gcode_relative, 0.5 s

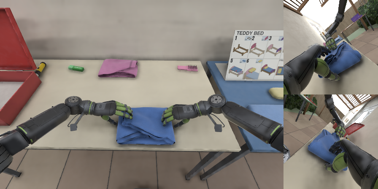R 433 -137 30, -1 41 -91, -2 91 41, 48, tips 15 15 124, 21 78 125, 4 78 125, -12 78 121, -28 81 109. L 446 94 50, -1 -62 -79, 1 79 -62, 90, tips 15 6 125, 21 -100 126, 4 -99 125, -13 -100 121, -27 -96 106. Base. Head 0 48. Camera 102 0 614, 67 0 -74, 0 -100 0

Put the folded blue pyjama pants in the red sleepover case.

T1 G91 G1 X-0.1 Y-0.3 Z-1.0 A0.0 B0.0 C0.0 S48.0
T1 M100 (middle) -1.0 -0.3 0.0
T2 G91 G1 X0.8 Y-0.2 Z-2.3 A0.0 B0.0 C0.0 S90.0
